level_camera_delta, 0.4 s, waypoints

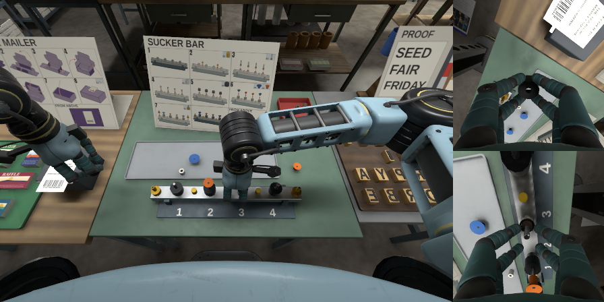R 26 474 188, 1 100 0, -12 0 -99, 19, tips 19 -19 131, 19 16 131, -19 19 131, -19 -16 131. L -327 397 209, 0 100 0, -50 0 87, 8, tips 19 12 130, 19 -12 130, -19 -12 130, -19 11 130. Base. Head 0 57. Camera 560, 0 84 54, 100 0 0

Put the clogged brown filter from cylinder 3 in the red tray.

R500504500500500500492t500504499i500497499m500496499r500503499 L500500500500500500492t499497498i502508497m502507497r502491496 B500500500 E499500
